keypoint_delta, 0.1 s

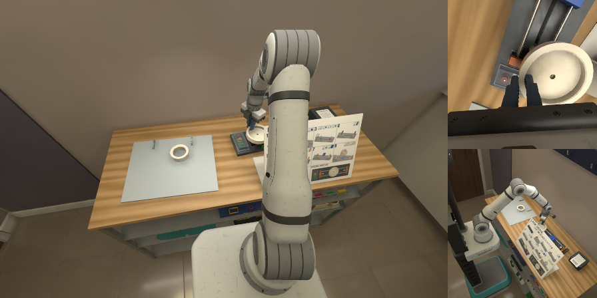R 131 646 653, -1 100 0, 66 0 -75, 11. Base. Head -9 52. Camera 763, 0 78 62, 100 0 0

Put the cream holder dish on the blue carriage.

R554500531508501492495500509 B500500500 E499500
